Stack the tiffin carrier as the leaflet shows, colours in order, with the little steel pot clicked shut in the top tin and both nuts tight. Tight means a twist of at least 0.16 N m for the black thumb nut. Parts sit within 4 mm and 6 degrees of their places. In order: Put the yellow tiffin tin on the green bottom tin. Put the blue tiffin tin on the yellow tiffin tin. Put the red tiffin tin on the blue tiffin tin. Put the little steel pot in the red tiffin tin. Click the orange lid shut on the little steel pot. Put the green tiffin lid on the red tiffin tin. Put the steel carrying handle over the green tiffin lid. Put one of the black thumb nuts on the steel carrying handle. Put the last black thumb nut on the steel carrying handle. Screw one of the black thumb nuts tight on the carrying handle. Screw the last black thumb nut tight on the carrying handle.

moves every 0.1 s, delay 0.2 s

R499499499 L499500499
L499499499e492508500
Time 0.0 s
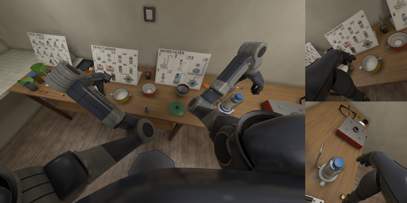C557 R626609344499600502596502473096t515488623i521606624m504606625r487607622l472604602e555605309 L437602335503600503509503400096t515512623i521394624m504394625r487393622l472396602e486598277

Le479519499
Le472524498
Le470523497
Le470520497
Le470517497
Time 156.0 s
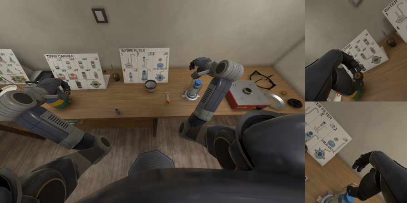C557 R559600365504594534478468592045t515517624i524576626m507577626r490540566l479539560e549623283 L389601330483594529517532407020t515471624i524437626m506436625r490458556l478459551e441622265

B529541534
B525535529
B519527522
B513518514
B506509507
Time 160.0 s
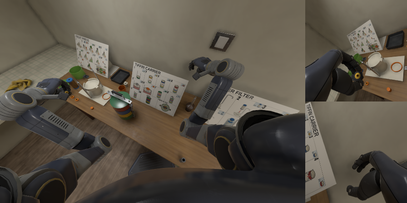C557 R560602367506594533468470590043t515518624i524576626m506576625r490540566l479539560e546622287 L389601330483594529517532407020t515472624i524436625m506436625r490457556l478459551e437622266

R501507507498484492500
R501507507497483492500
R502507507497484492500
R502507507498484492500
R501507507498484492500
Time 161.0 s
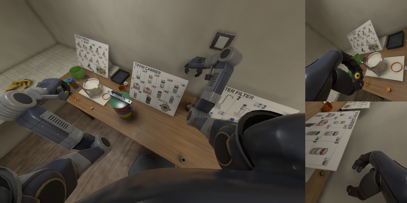C557 R562612376514594531417494555043t515518624i524576626m506576625r490540566l479539560e554615298 L389601330483594529517532407020t515472624i524436625m506436625r490457556l478459551e437622265

R505528505500495500500
R505528504500496500500
R505528504501496500500
R504529505501496500500
R502528504500497500500
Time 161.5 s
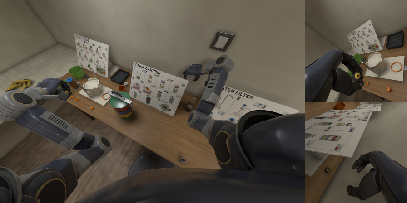C557 R565628379512594531411497545043t515518624i524576626m506576625r490540566l479539560e556617296 L389601330483594529517532407020t515472624i524436625m506436625r490457556l478459551e437622265

R500527503500498500500
R498526503
R495525502501499499500
R493524502
R492523502500500500500
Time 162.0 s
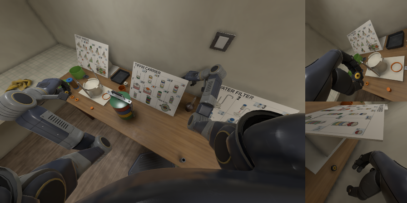C557 R565644382511594532409496541043t515518624i524576626m506576625r490540566l479539560e556618293 L389601330483594529517532407020t515472624i524436625m506436625r490457556l478459551e437622265

R492521501
R493518501
R494516502
R494515502
R493515501
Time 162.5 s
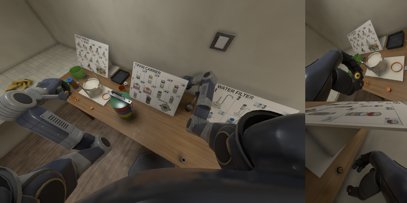C557 R561657384511594532409497540043t515518624i524576626m506576625r490540566l479539560e554620290 L389601330483594529517532407020t515472624i524436625m506436625r490457556l478459551e437622265

R492515501
R494513501
R495510501
R497506500
hold
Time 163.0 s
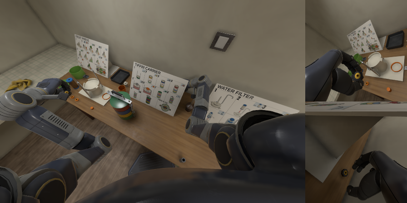C557 R557665385511594532409497540043t515518624i524576626m506576625r490540566l479539560e553621290 L389601330483594529517532407020t515472624i524436625m506436625r490457556l478459551e437622265

hold
Lt500489497
hold
R499500500
R497504502
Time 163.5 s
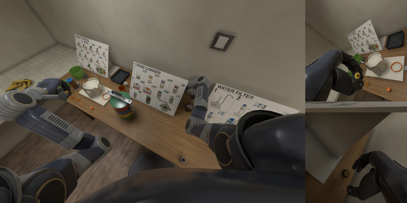C557 R557666385511594532409497540043t515518624i524576626m506576625r490540566l479539560e553621290 L389601330483594529517532407020t514472624i524437625m506436625r490457556l478459551e437622265

R496508504
R495509505 Lt502491498i499506499
R495510505
R496510505501500500500
R496510505 Li499506498
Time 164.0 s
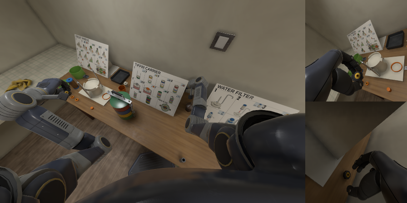C557 R555670388511594532409497540043t515518624i524576626m506576625r490540566l479539560e552620291 L389601330483594529517532407020t514472624i524436626m506436625r490457556l478459551e437622265

R496510505
R497510504
R498508504
R498507503
R498507502
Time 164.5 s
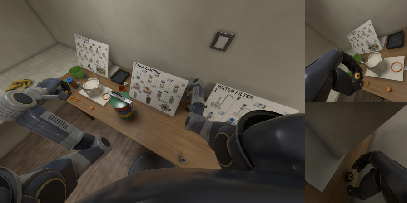C557 R553676391511594533409497540043t515518624i524576626m506576625r490540566l479539560e552618294 L389601330483594529517532407020t514472624i524437625m506436625r490457556l478459551e437622265

R498507501
R499506500
R500505499t500506500i500493500m500494500
Rt500512500i500487500m500488500
Rt500511500i500487500m500487500
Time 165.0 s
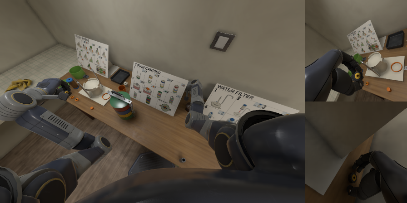C557 R552679392511594533409496540042t515518624i524575625m506575625r490540566l479539560e553617296 L389601330483594529517532407020t514472624i524437625m506436625r490457556l478459551e437622265

R501503498t500511500i500492500m500492500
Rt500499500i499493499m500494500
Rt500503498i499495498m500498498r500500499
Rt500508497i499493498m500496497r500500497l500501498
Rt501515496i499494498m499496497l501500497
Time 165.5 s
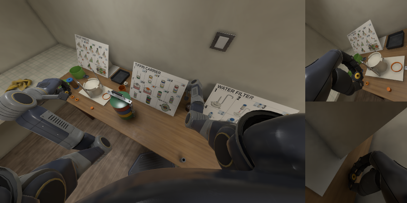C557 R552679393510594533409496540022t515527625i524565626m507563626r490540566l479539560e553617296 L389601330483594529517532407020t514472624i524437625m506436625r490457556l478459551e437622266

Rr500500497l501501497
Ri499493498r500500497l501501497
Rt501512497i499492498r500500497
R501502498r500500497l500500498
R501500498r500500497l500500498
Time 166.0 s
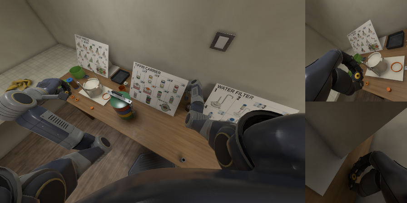C557 R552679393510594533409496540020t515529624i524565626m506562625r490540561l479540555e553617296 L389601330483594529517532407020t514472624i524437625m506436625r490457556l478459551e437622266

R501497497
R501493497t500511497r500501498l500501498
R502489496t500508498i499494498m501497499l500501498
R503487494r499501498
R504486492r499501499l500501499
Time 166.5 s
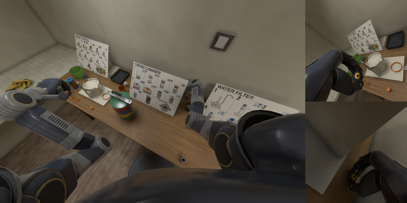C557 R552677392511594533409496540020t515529624i524564626m506562625r490541558l479541552e552617295 L389601330483594529517532407020t514472624i524437625m506436625r490457556l478459551e437622265

R505484491i499495499
R506483491
R507483490r500502499
R508482491
R509480492
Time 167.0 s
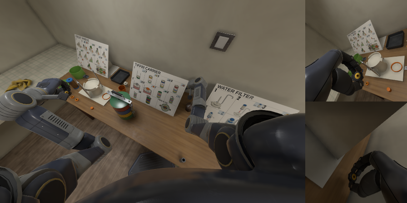C557 R555669388511594533409496540021t515528624i524565626m507563625r490542557l478542551e552620291 L389601330483594529517532407020t514472624i524437625m506436625r490457556l478459551e437622265

R510477493
R511475494
R511474495
R510474496
R510473496
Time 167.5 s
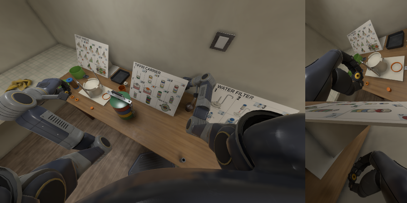C557 R561656384511594533409496540021t515528624i524565626m507563625r490543556l478542551e554620290 L389601330483594529517532407020t514472624i524437625m506436625r490457556l478459551e437622265

R510472496
R509471496e501494510
R506470496
R503469496500501500500
R501469495500502500500
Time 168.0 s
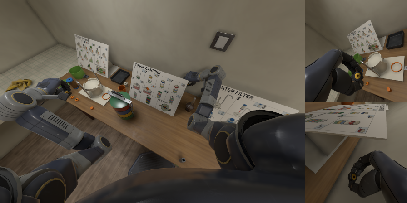C557 R566642382511594533409496540021t515528624i524565626m507563625r490543556l478542551e555619293 L389601330483594529517532407020t514472624i524437625m506436625r490457556l478459551e437622265

R498469495500502500500
R496468496500502500500
R494468495500502500500
R494468495500502500500
R493469495499503501500 L502500500
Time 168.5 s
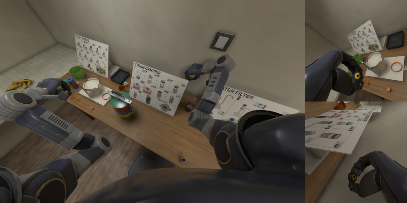C557 R565624380512594533410496544021t515528624i524565626m507563625r490543556l478542551e556616297 L389601330483594529517532407020t514472624i524437625m506436625r490457556l478459551e437622265

R491469494499503501500 L508500503499502499500
R487470493500504500500 L517500508497505498500
R481470492500506500500 L527500513496507496500
R476472491500507500500 L534501518495508495500
R471476491500508500500t502509498 L539502521494510495500
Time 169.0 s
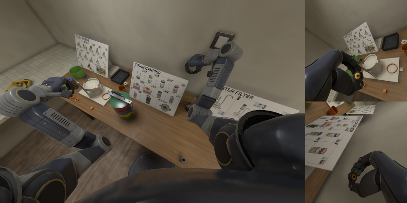C557 R560607377514594532413496550021t515528624i524565626m507563625r490543556l478542551e555612302 L395601332487595527513529405020t514472624i524437625m506436625r490457556l478459551e438622267

R466483492500509500500t502510497i500493498m499497499 L543502522494511494500
R458492494500509500500t502512497m499496499 L544501522494511494500
R452500495499510500500t501510497m499497499 L543501522494511494500
R450505496499510500500t500508498i499494498 L543502522494511494500
R449507497500510500500m500498499 L543502522494511494500
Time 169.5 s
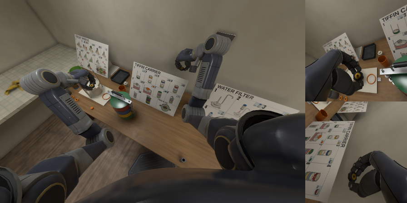C557 R537599373520594528424497565020t516529624i525565626m506563625r490543556l478542551e545612302 L421603346503599515495515401020t514472624i524437625m506436625r490457556l478459551e441617275

R449507498501510500500 L543502522494511494500t502490498i499507498m500504498
R450507498500510500500t501508498 L543501522494511494500t503489497
R453507497500510500500 L541501521494510494500t503488497m500505498e513486516
R457506497500509500500 L537502519495509495500t502487496i498508497
R464505498500507500500 L530501515496507496500
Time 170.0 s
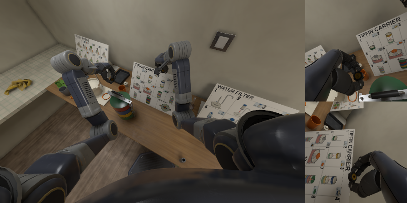C557 R512602372524594523437497578020t515529624i525565625m506563625r490543556l478542551e536614299 L443604357515599502477505403020t516472625i524437625m506436624r490457556l478459551e445612282

R473504498501505500500 L523500511497505497500t501487497
R482502498501503501500 L516500507499504497500i499508498
R489501498500502501500 L510500503500502498500
R496500498500501500500
L501499499
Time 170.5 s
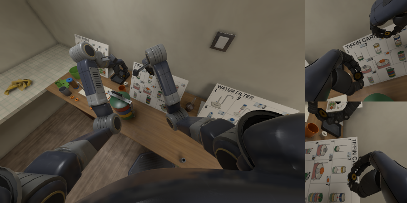C557 R497605372526594521446497584020t515529624i525565625m506563625r490543556l478542551e529613297 L457605363521598493466501406020t516472625i523436625m506437624r490457556l478459551e450606288

hold
hold
R500499499 Lt500487497
hold
B500503498
Lt501488497i499507498m500504499 B498509494
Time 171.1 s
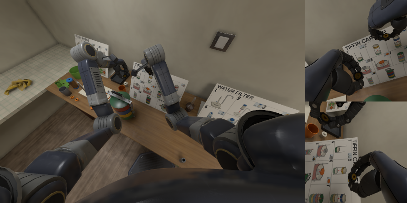C557 R496605372527594521446497584020t515529624i525565625m506563625r490543556l478542551e528613298 L457605364521598494466501406020t515472625i523437625m506437624r490457556l478459551e450606288

Lt501491497i499506498m500502499 B496516488
B495524482
L497499497t501491498 B495532476
B493539471
B492545466
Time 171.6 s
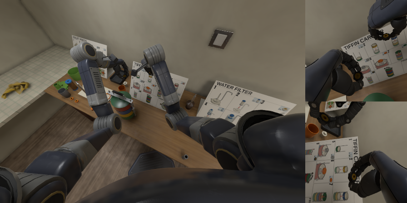C557 R495605372526594521446497584020t515529624i525565625m506563625r490543556l478542551e528613298 L457605363521598494466501406021t515472624i523437625m506436624r490457556l478459551e450606288

B491551462
B491556459
B490560456
B490563453
B490565451
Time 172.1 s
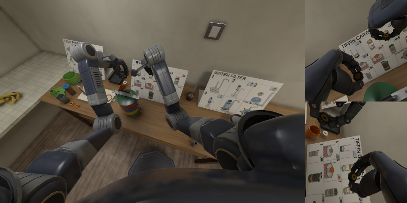C557 R496605372526594521446497584020t515529624i525565625m506563625r490543556l478542551e529613300 L457605364521598494466501406021t514472625i523437625m506436624r490457556l478459551e452606288

B490567450
B489568450
B489567450
B490566451
B490564453
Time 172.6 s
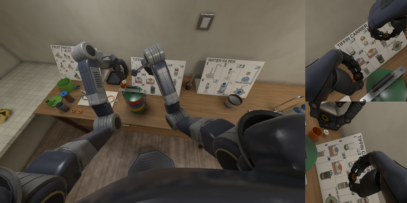C557 R496605372527594521446497584020t515529624i525565625m506563625r490543556l478542551e530613300 L457605364521598493466501406021t514472625i523437625m506436624r490457556l478459551e452606288

B490560455
R501500500 B491556458
B491552462
B492546466
B493540470
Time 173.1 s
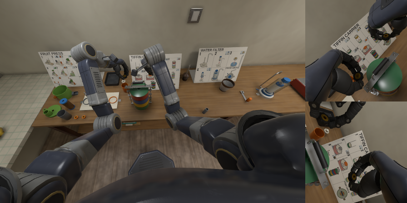C557 R496605372527594521446497584020t515529624i525565625m506563625r490543556l478542551e530613300 L457605364521598494466501406021t514472625i523437625m506436624r490457556l478459551e452606289

B494533475
B495526480
B496519486
B498511492
hold
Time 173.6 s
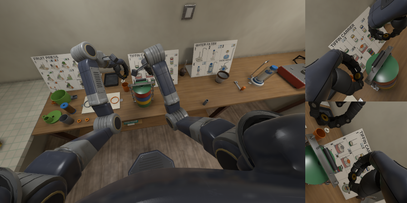C557 R496605372527594521446497584020t515529624i525565625m506563625r490543556l478542551e529613298 L457605364521597494466501406021t514472625i523437625m506436624r490457556l478459551e451606288

hold
R505505500 L505505501500501500500
R506510500501501500500 L506511502
R507513499502502500500 L506515502500502500500
R507513499502502500500 L506515502
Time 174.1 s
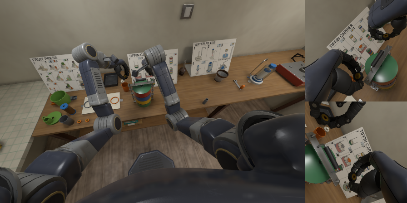C557 R497608372527594521447496585020t515529624i525565625m506563625r490543556l478542551e529614296 L458608364521597493466501406021t514472625i523437625m506436624r490457556l478459551e450607287

R506510500 L505512502500501500500
R505507500 L504508502499501500500
R503504500500501500500
L501500499
hold
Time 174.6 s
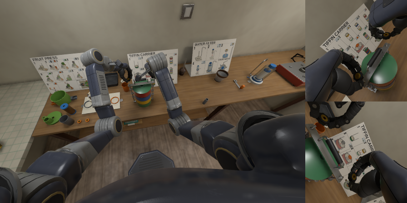C557 R500613373527594522448495586020t515529624i525565625m506563625r490543556l478542551e532617293 L461614366521597491463500407021t514472625i523437625m506436624r490457556l478459551e451608286

hold
hold
hold
R499505498501500501500 L499505499500501501500
R498510497 L498511498i499505499
R498510498i498493498 L499511498500500501500
